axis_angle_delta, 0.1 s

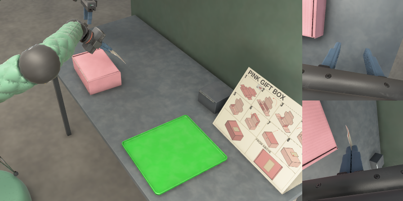R 856 -42 209, 71 1 -70, 70 2 71, 0. L 861 302 202, -18 0 -98, -2 100 0, 50. Base. Camera 438 -1348 1077, 33 67 -66, 90 -45 -1

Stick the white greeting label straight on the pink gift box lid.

right position: -4.1 4.8 -0.5; rotation: 0.20 0.69 -0.70 0.7
left position: 0.0 0.0 0.0
base: 0.0 0.0 0.0
